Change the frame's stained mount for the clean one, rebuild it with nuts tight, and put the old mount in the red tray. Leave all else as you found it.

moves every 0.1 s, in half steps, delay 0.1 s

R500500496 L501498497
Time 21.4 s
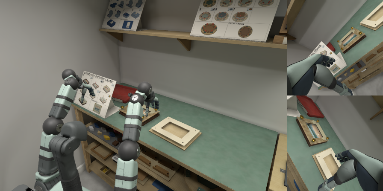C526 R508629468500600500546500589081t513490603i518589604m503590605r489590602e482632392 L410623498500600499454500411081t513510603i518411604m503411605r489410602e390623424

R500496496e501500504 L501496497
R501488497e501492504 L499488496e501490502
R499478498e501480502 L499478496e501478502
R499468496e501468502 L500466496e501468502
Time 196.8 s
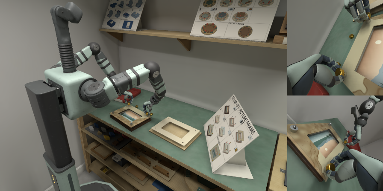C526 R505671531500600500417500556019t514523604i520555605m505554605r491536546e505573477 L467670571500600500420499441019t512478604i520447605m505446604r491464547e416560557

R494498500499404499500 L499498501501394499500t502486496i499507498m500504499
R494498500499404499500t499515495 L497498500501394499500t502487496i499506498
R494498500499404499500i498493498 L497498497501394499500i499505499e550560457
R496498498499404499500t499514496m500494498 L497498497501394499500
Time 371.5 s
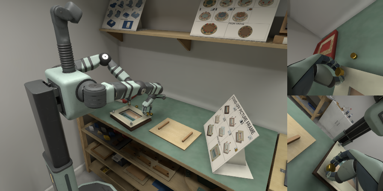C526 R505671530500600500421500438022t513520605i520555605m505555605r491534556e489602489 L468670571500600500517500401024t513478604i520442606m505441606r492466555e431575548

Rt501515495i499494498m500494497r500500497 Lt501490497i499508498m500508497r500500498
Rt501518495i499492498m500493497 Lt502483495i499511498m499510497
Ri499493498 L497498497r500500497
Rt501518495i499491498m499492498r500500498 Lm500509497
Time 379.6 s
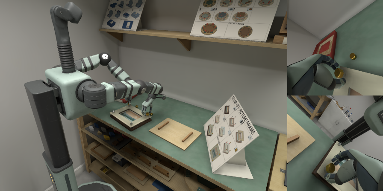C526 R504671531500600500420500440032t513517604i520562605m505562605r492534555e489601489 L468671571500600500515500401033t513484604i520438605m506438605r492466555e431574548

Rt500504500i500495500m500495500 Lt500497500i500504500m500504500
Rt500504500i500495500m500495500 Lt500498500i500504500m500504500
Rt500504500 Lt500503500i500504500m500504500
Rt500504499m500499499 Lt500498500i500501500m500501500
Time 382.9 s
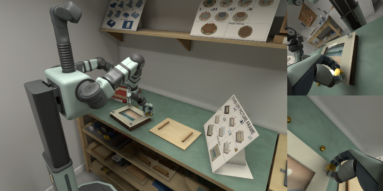C526 R504672530499600500594501533018t512523604i519554605m505554605r491536547e484566491 L467671572500600500511500599018t513476604i520446605m505444605r491464547e420594564

R497498500500606497500t505517495m500493497 L498498493500602500500
R496496499499570499500t505515496i500492498m501494498 L500498492500568500500
R496496499500528500500t504514496i500493498m501495498 L498498490499528501500
Rt504512497i499493498
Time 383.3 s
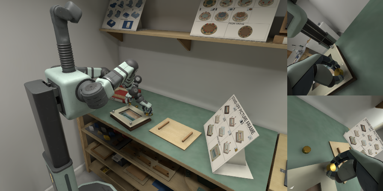C526 R504672530500600500596500473018t513523604i520555605m505554605r491536547e478573497 L468671573500600500565500576018t512476604i520446605m505444605r491464547e425604556

Rt503510497i499494498m500496498
Rt503507499i499495499m500496499 Lt499488496i499505498m500507497
Rt501503500i500498500m500498500 L498496493t499495499i500502499m500503499e503498497
R497496497t500499500i501500500m500499500 L500496494t500501500i500499500m500499500
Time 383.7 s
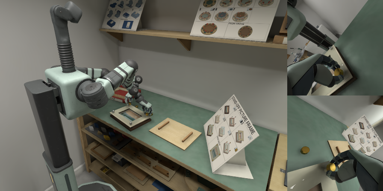C526 R504672530500600500596500472019t513523604i520555606m506555605r491536547e478573497 L468671573499600500565500576019t513476604i520446605m505444605r491464547e426603556

R496496496i500500499m500500499
R497498497500496500500i500500499m500501499 L500496494501496499500t500501500e501496499
R499498499500460500500t500499500i499500500 L498498496501460499500i499500500m500500499e488470522
R499498499500416500500t500497500i499502500m500502500 L497498497501418499500t500503500i499498500m500498500
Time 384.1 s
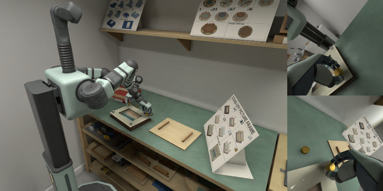C526 R504672530500600500597500477022t513522604i521557605m506557605r491536547e479571496 L468671573500600500562500578023t513477604i521443605m505441606r491464547e425600558

R497498497500394500500t500494500i499506500m500506500r500499502 L496496496500398500500t500506500i499494500m500494500r500501502
R497498497500392500500t500494500i500507500m500508500r500498505 L498496496499394499500t500507500i499492499m500493500r500501504
R500498497500396500500i500505500r500498506 L498496496500398497500m500496500r500501504
R500498497500402500500i500501500m500502500r500499505 L497498497501404499500i500498500m500500499r500501505
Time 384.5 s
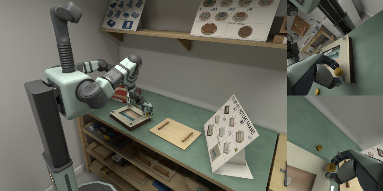C526 R504671530500600499586500551034t513516604i520563606m506563605r492535550e488561485 L468671573500600500492500600035t513483604i520436605m505435605r492465549e415583569

R500498497501404501500r500500504 L499498499500406500500m500502500r500501505
R501498499501402501500e555506436 L499498499500406500500i500501500m500501500
R503496500500398500500 L500498497501402499500i500501500
R501498499500392500500 L500498497501398499500r500500501
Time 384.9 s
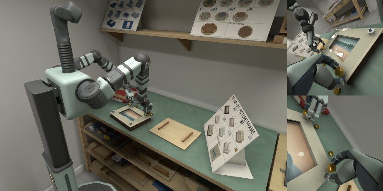C526 R504671530500600499531501595036t513515604i520564606m506564605r492534555e498560473 L468671572499600500429499570036t513485604i520436605m505436605r492466555e405572573

R501498499501390501500 L497498500501396499500
R500500497501390501500 L499498501501394499500
R500500497500390500500 L500500500501394499500
R500500497500390500500 L501498499501394499500e528494482
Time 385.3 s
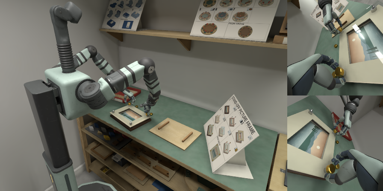C526 R504671530500600500452500588036t513515604i520564606m506564605r492534555e501568473 L468671572499600499400499499036t513485604i520436605m505436605r492466555e402566573

R499500499500392500500 L501498499501396499500
R500500497499396499500 L500498497501400499500
R498500496499398499500 L501498496503400500500
R497500497499398499500 L503498497503398500500
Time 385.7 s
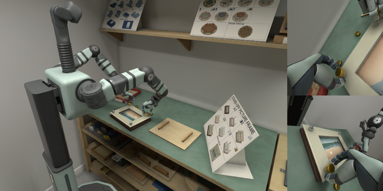C526 R504671531501600500404500527036t513515604i520564606m506564605r492534555e499584481 L468671572500600499428499430036t513485604i520436605m505436605r492466555e414567565

R497500497499394499500 L501498496501394499500
R498498496499392499500e453588538 L498498496500392500500
R496496496497406500500 L497500494501404501500e560544433
R493494499497446500500 L497500494501444501500
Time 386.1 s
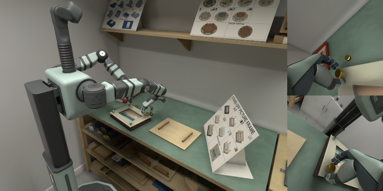C526 R505672531500600500417500444036t513515604i520564606m506564605r492534555e490601488 L469671572500600500505500400036t513485604i520436605m505436605r492466555e428575552

R494496497
L497500497500498500500
hold
Rt500502500i500497500m500497500 Lt500498500i500502500m500502500
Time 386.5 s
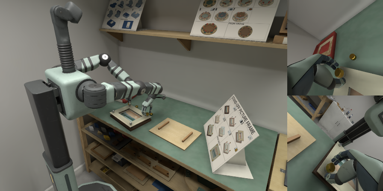C526 R504671531500600500422500438036t513515604i520564606m506564605r492534555e489603489 L469671572500600500513500401036t513485604i520436605m505436605r492466555e430576550

R496498496t500505500i500494500m500495500 Lt500496500i500505500m500505500
Ri500494500m500495500 Lt500496500
R496498496t500504500i500494500m500495500 Lt500496500i500504500m500505500
Rt500504500i500496500m500495500 Lt500497500i500504500m500505500
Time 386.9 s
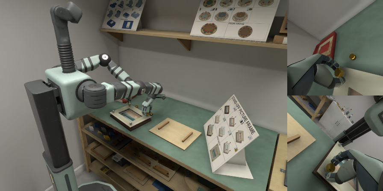C526 R504671531500600500422500438027t513519604i520558606m506559605r492534555e489602489 L469671572500600500512500401028t513481604i520441605m505441605r492466555e430576550

Rt500504500i500499500m500496500 Lt500497500i500504500
Rt500501500i500497500m500499500 Lt500497500i500504500m500500499
Rt500505499i499494499m500497499 Lt500497500m500499499
Rt501512496i499491497m499494497r500500498 Lm500503499
Rt501517494i498489496m499492496 Lt501491498i499504499m500507499r500500498
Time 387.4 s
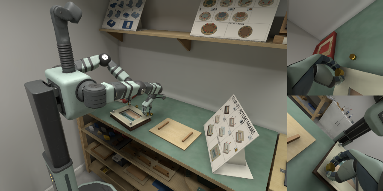C526 R504672531500600500422500438020t513523604i520556606m505555605r492534555e489603489 L469671572500600500512500401022t513478604i520444606m505442605r492466555e430576550

Rt501516495r500500498 Lt501489497i499506498m500508498
Rt501517495i499488497m500492498r500500498 L496500499r500500497
R496496496i499488497r500500498 Lt501489497i499507498m500508498
Rr500500498 Lr500500498
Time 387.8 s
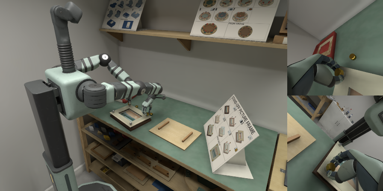C526 R504672531500600500421500438018t513524604i521555606m505554605r492534552e489603489 L469671572500600500512500401020t513477604i520445605m506444605r492466552e430576551

R494498497t501515495i498489497m500493497r500500498 L496500499r500500498
Rt501513496i498490497m500495497r500500498 Lt500487496m499508497r500500498
R496498496500512500500t501511497i498491497m500496498r500500498e506488497 L496500499500512500500t501485496i499508498m499509497r500500498
R496498496501554499500t501510498r500501498 L497500500500550500500t501484495i499509498m499510496r500500498
R494498497501592499500t501511497r500501498 L496500502500584500500t501484495r500499498
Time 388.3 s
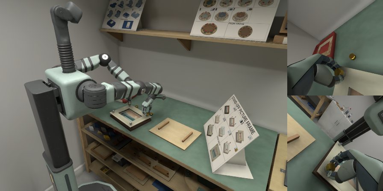C526 R504672531500600499416500445018t512523604i520555605m505554605r492534549e492598488 L469671572500600500504500400019t514476604i520446605m505444606r492466550e428574553

R496498499501606501500t503515496i499491498m500494498 L496500502500598500500
R496496499501608501500t503517495r500501499 L496500502500602500500t499484495r500499499
R494496500501610501500 L496500502500602500500
R494498500501610501500t504515496m500496498e523424455 L494500503500602500500
